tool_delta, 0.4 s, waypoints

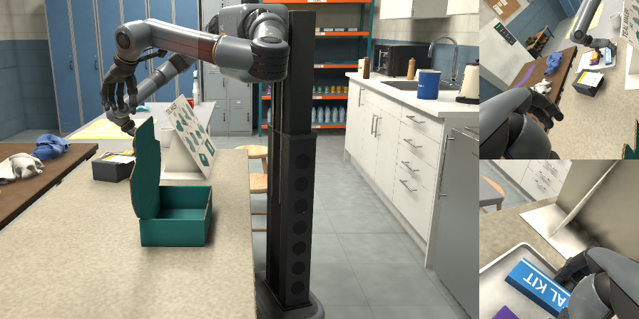R -408 524 1812, 1 100 0, 100 -1 10, 46, tips 17 15 124, 26 78 125, 6 79 125, -15 79 121. L -327 213 1238, 1 100 0, 68 0 -73, 69, tips 17 -4 123, 27 -89 124, 6 -89 124, -16 -90 121. Base. Camera 1325, 0 29 96, 100 0 0

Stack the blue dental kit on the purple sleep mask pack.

R500500500500500500490t500505500i499494500m500495500r500495500 L501500500500500500499t500500500i500500500m500500500r500501500
